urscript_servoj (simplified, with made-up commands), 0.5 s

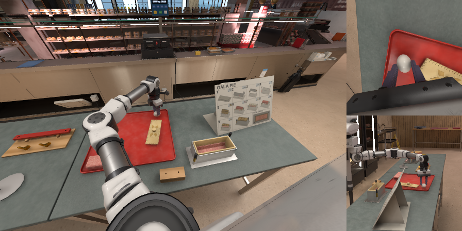R joints -22 92 92 71 88 89 26, 851 -148 903, 1 0 -100, -97 -25 -1, 35. Torso joints 642. Base. Camera 247 -31 1438, 67 -27 -69, -37 -93 0
servoj([-0.3832, 1.5997, 1.5994, 1.2411, 1.5373, 1.5476, 0.4599])
rq_move(173)
set_torso([0.642])
set_base([0.000, 0.000, 0.0000])

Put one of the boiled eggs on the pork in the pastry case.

servoj([-0.3985, 1.6820, 1.5394, 1.3279, 1.4742, 1.6208, 0.4143])
rq_move(176)
